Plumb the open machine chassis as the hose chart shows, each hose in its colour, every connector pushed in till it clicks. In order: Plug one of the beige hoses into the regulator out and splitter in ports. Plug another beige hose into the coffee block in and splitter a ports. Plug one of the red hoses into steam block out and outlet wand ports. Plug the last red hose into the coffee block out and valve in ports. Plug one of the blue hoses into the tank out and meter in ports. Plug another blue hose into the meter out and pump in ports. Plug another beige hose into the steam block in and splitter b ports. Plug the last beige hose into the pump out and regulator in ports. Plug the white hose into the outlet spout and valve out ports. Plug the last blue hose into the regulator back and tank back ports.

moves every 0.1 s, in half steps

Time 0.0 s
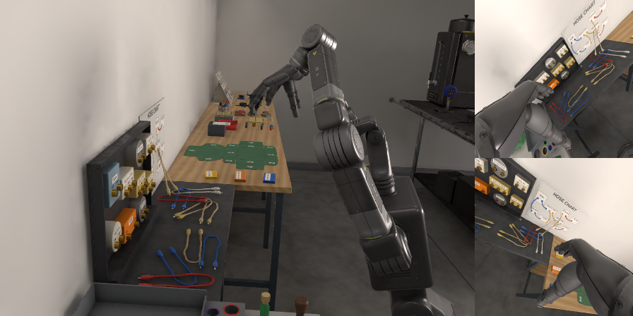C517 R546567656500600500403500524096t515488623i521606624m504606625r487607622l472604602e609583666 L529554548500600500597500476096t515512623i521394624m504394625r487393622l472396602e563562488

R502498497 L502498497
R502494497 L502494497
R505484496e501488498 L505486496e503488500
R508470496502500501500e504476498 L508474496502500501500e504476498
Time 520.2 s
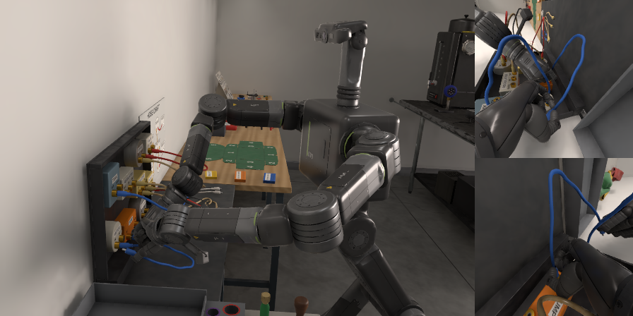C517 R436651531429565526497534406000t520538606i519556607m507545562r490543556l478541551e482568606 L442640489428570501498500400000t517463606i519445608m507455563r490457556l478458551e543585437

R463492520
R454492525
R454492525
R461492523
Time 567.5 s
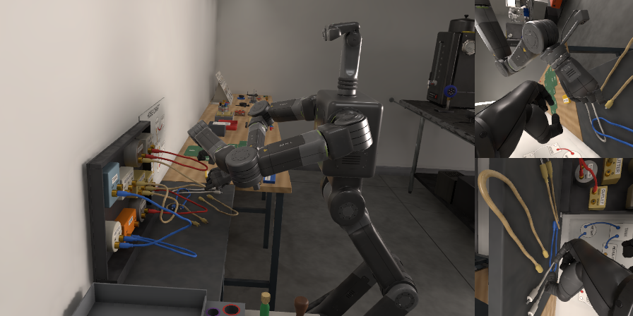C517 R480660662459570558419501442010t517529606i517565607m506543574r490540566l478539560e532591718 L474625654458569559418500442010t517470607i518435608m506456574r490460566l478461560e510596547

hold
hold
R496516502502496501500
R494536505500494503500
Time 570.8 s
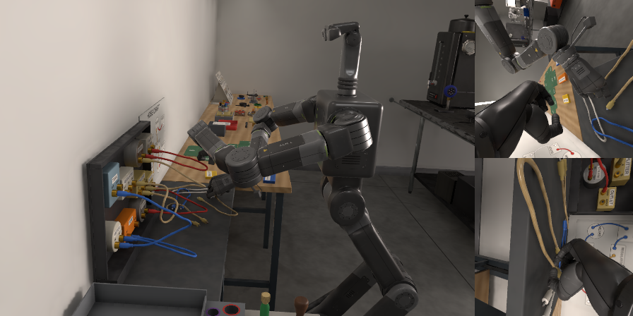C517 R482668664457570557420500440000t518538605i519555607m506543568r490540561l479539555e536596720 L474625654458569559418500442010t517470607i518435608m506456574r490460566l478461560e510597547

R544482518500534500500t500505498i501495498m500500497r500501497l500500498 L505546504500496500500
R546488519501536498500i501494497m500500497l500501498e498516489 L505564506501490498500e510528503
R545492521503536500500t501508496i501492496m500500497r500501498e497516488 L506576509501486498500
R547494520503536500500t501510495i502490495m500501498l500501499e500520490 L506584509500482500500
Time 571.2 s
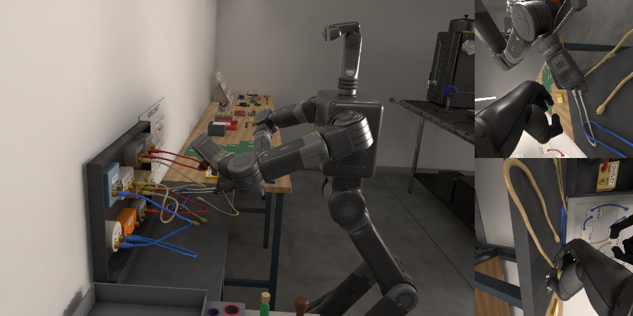C517 R491665669472570566408500461000t518537605i519555607m506543564r490541558l479540552e536599719 L474638655456570557422501438010t517470607i518435608m506456574r490460566l478461560e512602548

R549498521500530500500t501512494i502489494r499501499l500501499e506520495 L504586511500482500500
R547498520500520500500t501513493i502487493m500501499r499501499 L503582510500484500500
R537498517501512498500t501509496i499491495m500501499l500501499 L501570508500488500500
Rt501506498i498494497r500501499 L501554508
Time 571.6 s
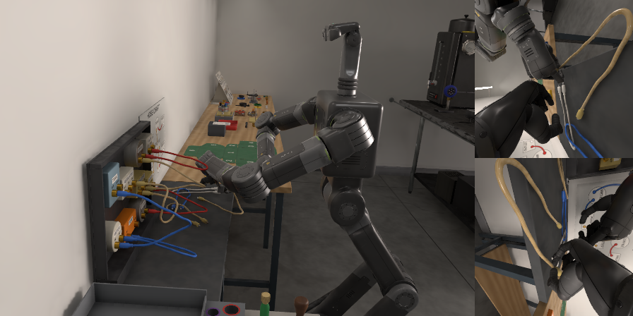C517 R501665673483570570403501476000t517538605i519555608m506545563r490542557l478541551e538602719 L474655658450570551429501429010t517470607i518435608m506456574r490460566l478461560e516610551

Ri501493496 L500534503
Rt502507497r500501499 L500514500
R502498497 L501502498
hold
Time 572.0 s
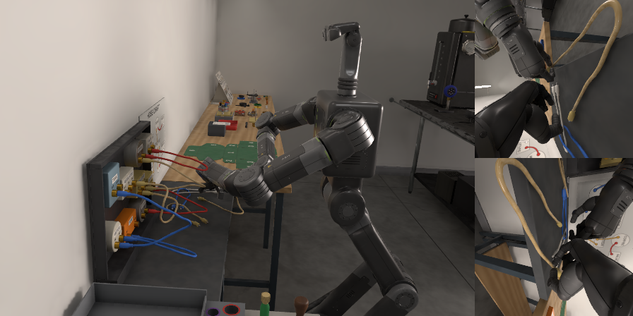C517 R501665674484570570403501477000t517537606i520555608m506545562r490543556l478542551e538602719 L474660658449570551430501429010t517470607i518435608m506456574r490460566l478461560e518613552

hold
L496516495499494502500
L490536490499490502500
L492544491502486501500
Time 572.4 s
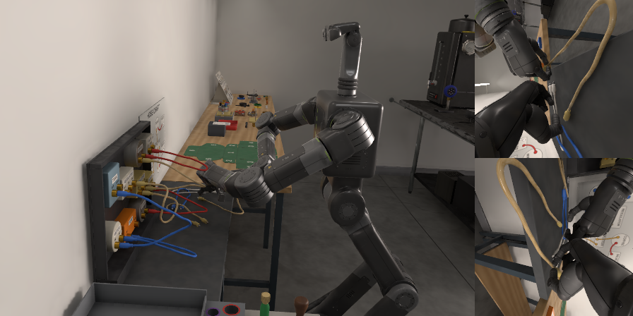C517 R501665674484570570403501477000t517537606i520555608m506545562r490543556l478542551e538603719 L473664658447570548432500427010t517470607i518435608m506456574r490460566l478461560e519614553

L495538494502486501500
L501530496500488500500
L502522497499492502500
R501498498 L501516498
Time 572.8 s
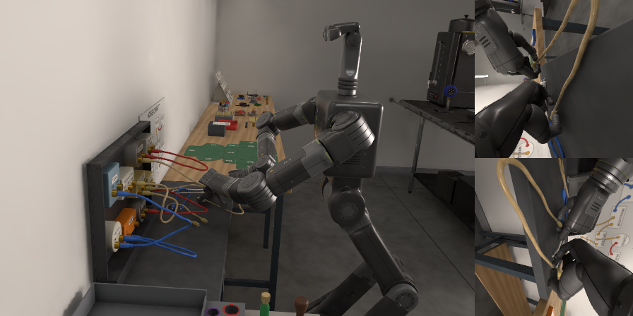C517 R501665674484570570403501477000t517537606i520555608m506545562r490543556l478542551e538603719 L472671657443570544438500421010t517470607i518435608m506456574r490460566l478461560e521618553

L501512498
hold
hold
Lt501498501i500502501
Lt501495501i501504501
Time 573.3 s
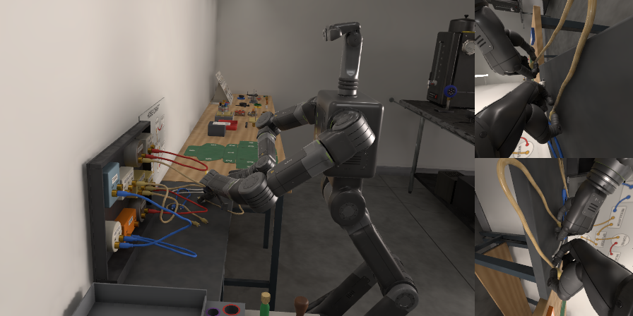C517 R501665673484570570403501477000t517537606i520555608m506545562r490543556l478542551e538602719 L472671657443569544439500421009t517470606i518436607m506456574r490460566l478461560e521618554

hold
Lt501497500i500505500
Lt501498500i500505500
hold
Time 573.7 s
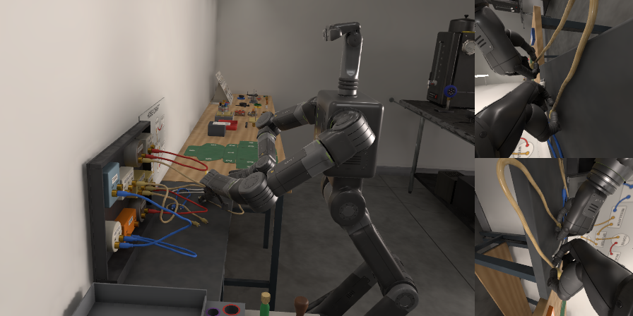C517 R501665674484570570403501477000t517537606i520555608m506545562r490543556l478542551e538603719 L472671657443569544439500421003t517466606i518439608m506456574r490460566l478461560e521618554

Lt501498500i501505500
Lt501498500
Lt501498500i501505500
hold
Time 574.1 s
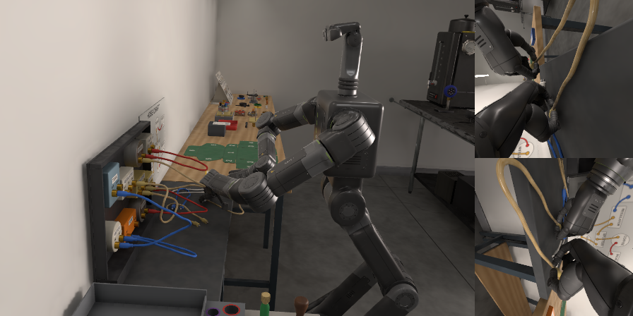C517 R501665674484570570403501477000t517537606i520555608m506545562r490543556l478542551e538603719 L472671658443569544439500421000t517464606i519442607m506456574r490460566l478461560e521618554

Lt501502500i500502500
Lt501497498i501504498m500500499r500500499l501500499
Lt502491495i502509495m500500497r500500497l501500497
Lt502486492i502513493
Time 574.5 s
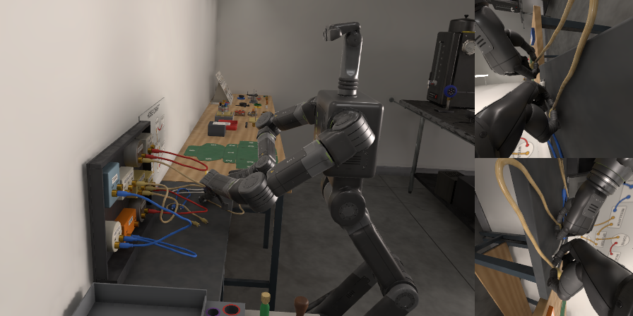C517 R501665674484570570403501477000t517537606i520555608m506545562r490543556l478542551e538603719 L472671658443569544439500421000t517463605i519443607m506456573r490460565l479461558e521618554

R500494497 L500506493i502514493m500500497r500500497l501500497e497496498
R504476495 L503484490m500500497r500500497e488484486
R506454492500498500500 L509456484500500500500m500500497r500500497l500500498e484474468
R517442480502490501500 L524432471504496498500t502489494i501512494m500500497r500500497l500500498
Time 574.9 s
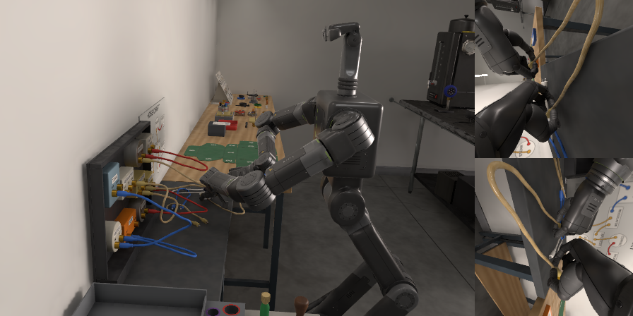C517 R502661673484570570403501476000t517537606i520555608m506545562r490543556l478542551e538601719 L472667656443569544439500421000t517462605i520444607m506456569r490460561l479461555e519615551

R527448467502480501500 L541434448509492494500t501493497i500508497m500500497r500500497l500500498
R525472449500470500500 L545462419510488493500t501494497i501507497m500500497l500499498
R516496432500466500500 L537484403513486492500t502491496i502509496m500500497r500499498l500499498
R503514422500466500500e470512463 L527502393516484489500t502489494i502510494m500500497
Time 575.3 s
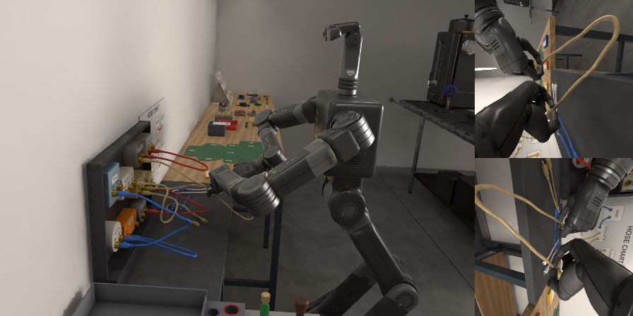C517 R505655663470570565409501458000t517537606i520555608m506545562r490543556l478542551e536600718 L480658642442569544446508416000t517462606i519444608m506456565r490460558l479460553e522613530

R492520417500466500500e468512456 L520506393516484489500t502488493i502512493m500499498l500499499
R486518415499464502500e467508453 L515508389518482489500t502486492i502513492r499499499l500499499
R487516413499464502500 L512508390520482490500t503485491i503514491
R487512413500466500500t502509496i501491495 L509514390520480490500r500499499l500499499
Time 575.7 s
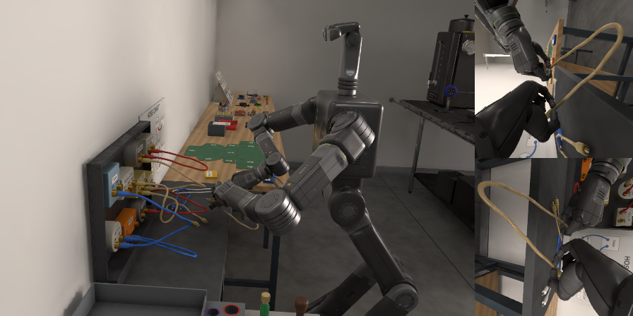C517 R502659645455569556422500437000t517537606i520555608m506545562r490543556l478542551e529602708 L484660619442568546458523412000t517462606i519445608m506455563r490459557l478459551e535616510

R486510415500466500500t502510495i501490494 L505512392520480493500r500498499
R484508418499466502500t502512494i501489493e473494460 L501514391520480493500
R481508419497464500500t502513493i502487492 L495514392520480493500
R475504419498464499500t502514492i502486491 L488512392522478494500
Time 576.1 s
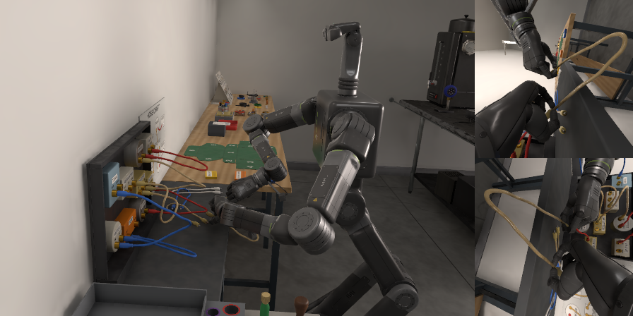C517 R498661627442569544440500420000t517538606i520555608m506545562r490543556l478542551e523602699 L484663596440564547472538412000t517462606i519445607m506455563r490457556l478458551e556622499

R469502427498466499500t503515491i502485490 L480506396522480494500e576522484
R461496449500466500500t503515491 L460488416521480495500e540510493
R451492471499466502500 L438470442520482497500e506506505
R438488494497468500500 L423468473517484498500e479512522
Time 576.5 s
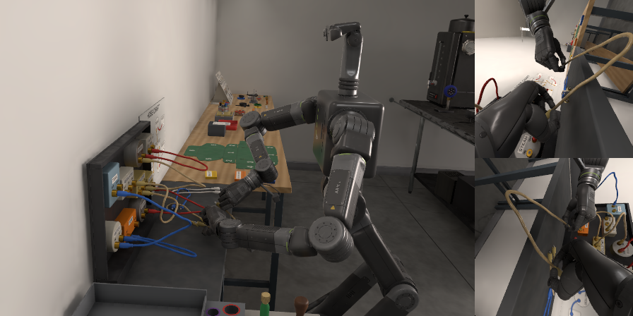C517 R490661615433569529461500408000t517538606i519555608m506545562r490543556l478542551e520597696 L476661578435559548486552416000t517462606i519445607m506455563r490457556l478458551e566625498

R426486505498470499500 L416478495514486498500t502489494i502510494e461518536
R420482510498470499500 L412486505513486500500t501493497i501506497e452520544
R418480514500470500500 L412490502513488500500e449516549
R420482513500472500500 L415490497510490500500e447510548
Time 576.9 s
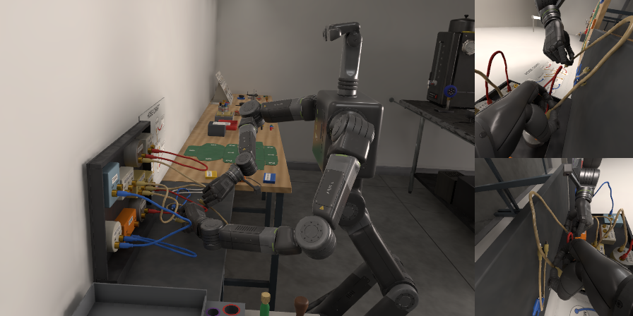C517 R474658615429569514481500402000t517538606i519555608m506545562r490543556l478542551e519586702 L458658577432555547494561421000t517462606i519444608m506455563r490457556l478458551e557629506

R424482511498472499500 L419484495510492500500e445500544
R441486509498478499500t503513493i503487492 L433480493506494499500
R456490505499486502500t503514492i503486491 L450480493
R479494502499492502500t502510495i502490494 L474486495
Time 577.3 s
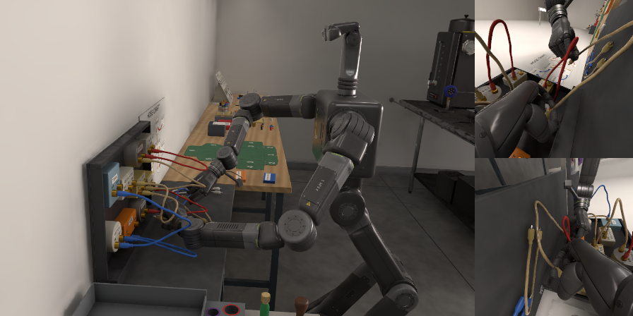C517 R460656617428569503496500400000t517538606i519555608m506545562r490543556l478542551e518580702 L443655576430554547498565424000t517462606i519444608m506455563r490457556l478458551e547628513

R494496501t501507497i501493496
hold
hold
R502498501
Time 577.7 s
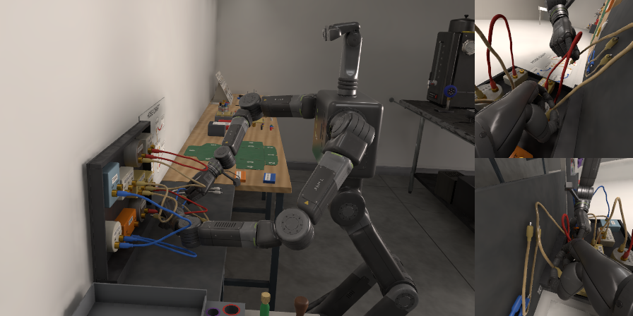C517 R459656617428569501498500400000t517538606i519555608m506545562r490543556l478542551e518580702 L442654576430554547498564423000t516462606i519444608m506455563r490457556l478458551e546628513

hold
hold
R502498504 L502498504
hold
hold
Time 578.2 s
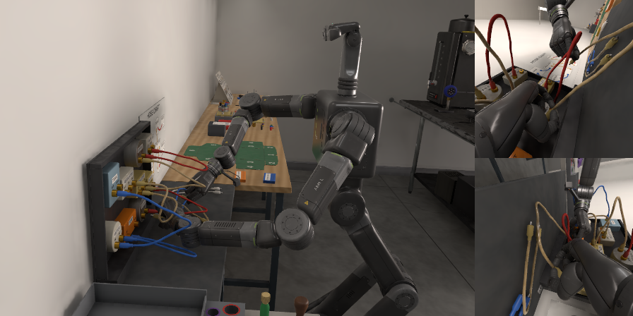C517 R459656617428569501498500400000t517538606i519555608m506545562r490543556l478542551e518580703 L442654576430554547498564423000t516462606i519444608m506455563r490457556l478458551e546628514

hold
L498500499499500502500
L493504500500498503500
L486502499
L482500501
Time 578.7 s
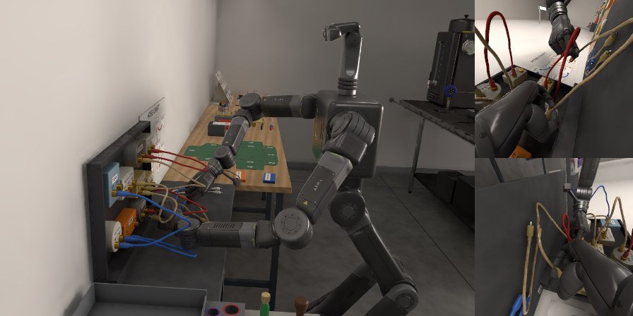C517 R459656617428569502498500400000t517538606i519555608m506545562r490543556l478542551e518580703 L441655576429553546498564424000t517462606i519444608m506455563r490457556l478458551e545628515

L484498501
L492498501
L494496501
R503498500 L496494499
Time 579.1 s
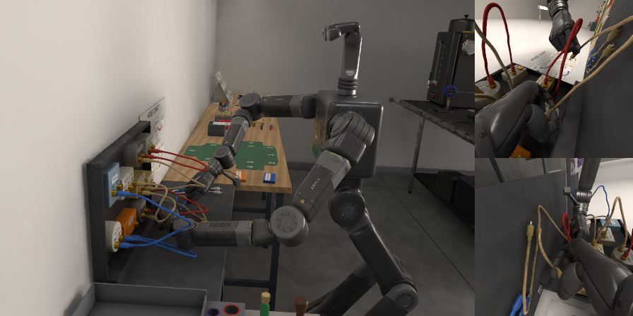C517 R459656617428569501498500400000t517538606i519555608m506545562r490543556l478542551e518580703 L438655576429553547498565424000t517462606i519444608m506455563r490457556l478458551e542628517

L497492498t502492496i502508496
L496488495t502491495i502509495
L496486495t502489494i502511494
L498484493t502487493i502512493
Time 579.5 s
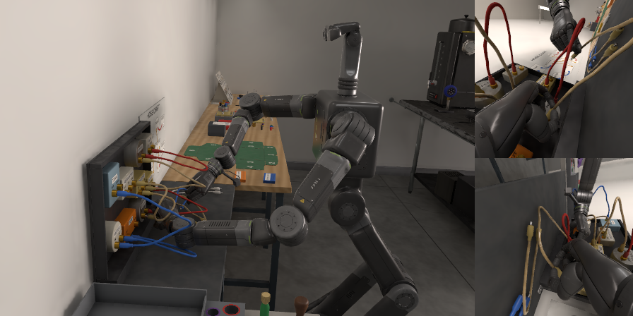C517 R459656617428569501498500400000t517538606i519555608m506545562r490543556l478542551e518580702 L438654575429553547498564424000t518462606i520445608m506455563r490457556l478458551e542627517

L496486495t501486492i502513492
L496490495t501485491i503515490
hold
Lt501485491
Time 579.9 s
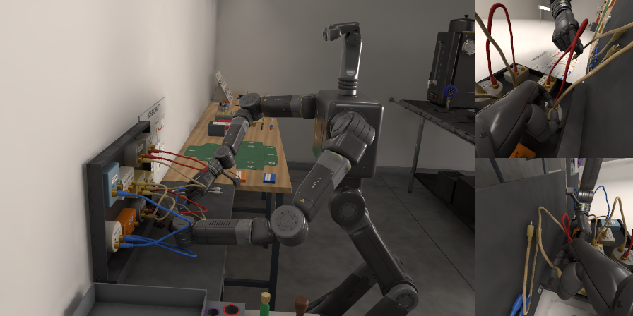C517 R459656617428569501498500400000t517538606i519556608m506545562r490543556l478542551e518580702 L438653575429553547498564424000t518462606i519445608m506455563r490457556l478458551e542627516

hold
L501494498
L507494498
L510494497498500499500
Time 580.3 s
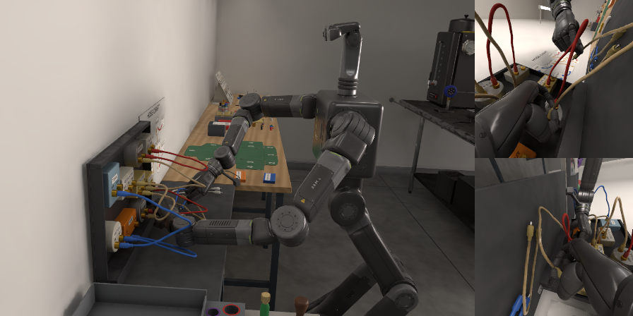C517 R459656617428569501498500400000t517538606i519556608m506545562r490543556l478542551e518580702 L438653575429553546498565424000t518462606i520445608m506455563r490457556l478458551e543627516

hold
L504496501
Lt501489495i501511494
Lt500493497i500507496
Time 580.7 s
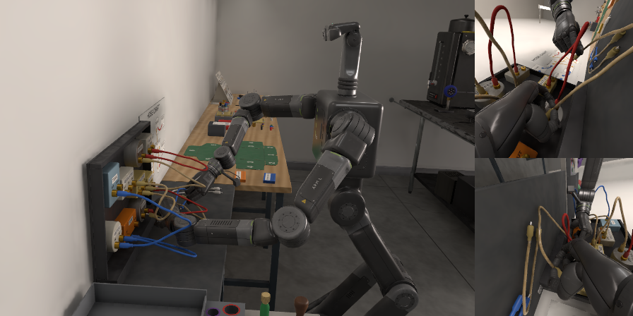C517 R459656617428569501498500400000t517538606i519556608m506545562r490543556l478542551e518580702 L438653574429553546498564423000t518462606i521445608m506455563r490457556l478458551e543627515

hold
hold
hold
L501506506
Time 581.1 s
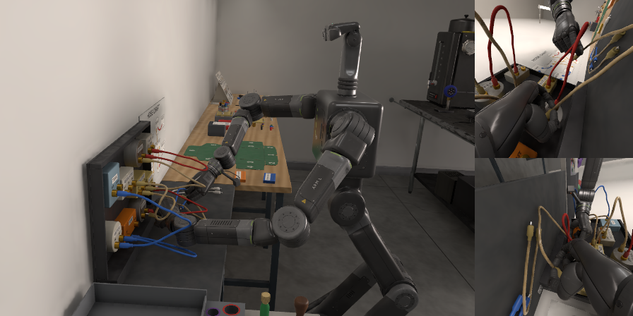C517 R459656617428569502498500400000t517538606i519556608m506545562r490543556l478542551e518580702 L439653575429553546498564423000t517462606i519444608m506455563r490457556l478458551e543627515

L501514508
L500512507
L496504502499500502500
hold
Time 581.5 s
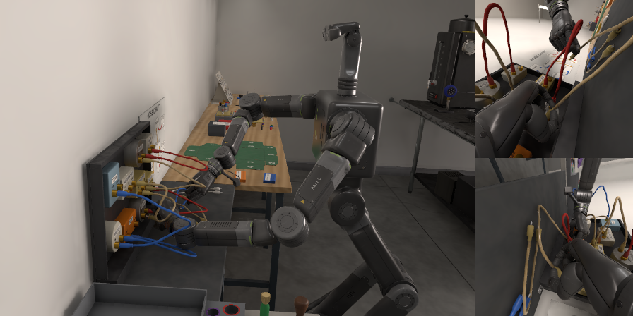C517 R459656617428569502498500400000t517538606i519556608m506545562r490543556l478542551e518580702 L438655576429553546498564423000t517462606i519444608m506455563r490457556l478458551e542628517

hold
hold
L500496500
R502498501 L497498500501498498500
L496496502
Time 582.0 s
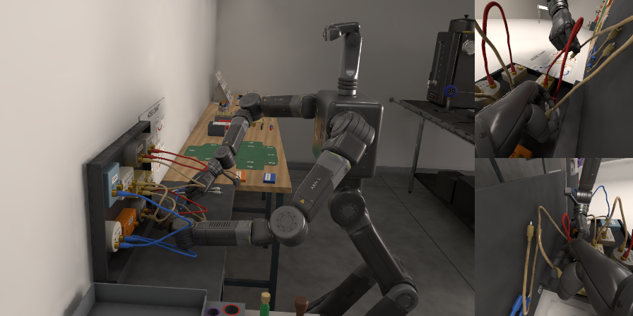C517 R459656617428569501498500400000t517538606i519556608m506545562r490543556l478542551e518580702 L437655576429553546498564423000t517462606i519444608m506455563r490457556l478458551e542628517

L496496499
L495490496t502491496i502509495
L496488495t502490495i502510494
L498484493t502488494i503512493
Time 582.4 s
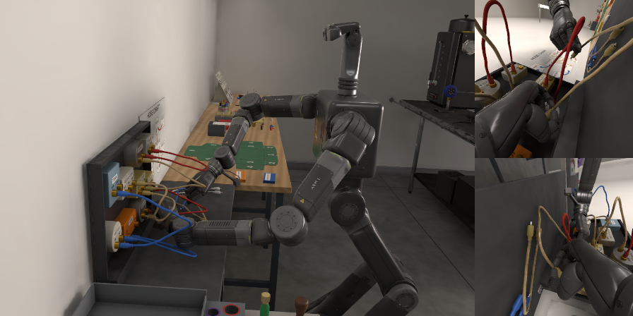C517 R459656617428569501498500400000t517538606i519556608m506545562r490543556l478542551e518580702 L437655576429554546499564423000t518462606i519444608m506455563r490457556l478458551e542627517

L498482493t502487493i503513492
Lt502485492i503514491
L496490495t502485491
Li503515491e492492494
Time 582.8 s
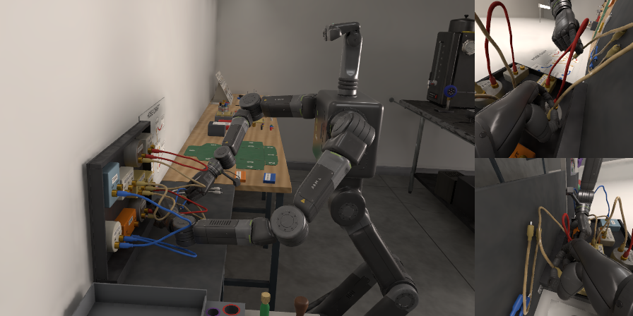C517 R459656617428569501498500400000t517538606i519556608m506545562r490543556l478542551e518580702 L437653575429554546499564423000t518462606i519444608m506455563r490457556l478458551e542627516

hold
hold
L495492496499500502500
hold
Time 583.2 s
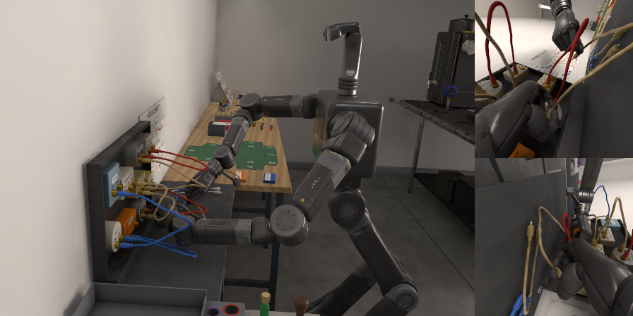C517 R459656617428569501498500400000t517538606i519556608m506545562r490543556l478542551e518580702 L437653575429554546499564423000t519462606i519445608m506455563r490457556l478458551e542626516

hold
L495490494501502498500t502481489i504518488
L493488492501504496500t502480488i504519487
L487488490500504497500
